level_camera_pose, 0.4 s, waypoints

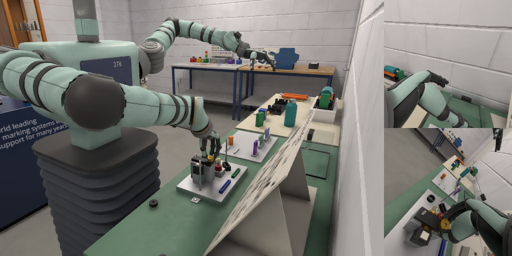R 48 363 687, -2 100 -1, 69 2 73, 19, tips 12 24 104, 20 55 105, 5 56 105. L 289 129 1010, 12 64 -76, -99 0 -15, 81, tips 13 9 104, 18 -86 105, 4 -88 105. Base. Camera 469, -1 36 93, 100 2 0
R512591422498600499569502573019t500500500i500500500m500500500 L572532503512564424401500485081t500500500i500500500m500500500 B500500500

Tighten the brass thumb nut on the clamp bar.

R512591422498600501600502500005t502508498i499494498m501494498 L572532502511564424401500486081t500501500i500498500
